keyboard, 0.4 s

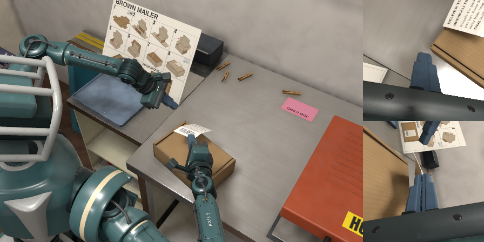R 26 886 713, -14 18 97, 17 -96 20, 0. L -31 895 867, 61 79 8, -32 33 -89, 0. Base. Camera 1041, 0 75 66, 100 0 0

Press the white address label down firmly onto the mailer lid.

R> z2 B -9 3 -6.5
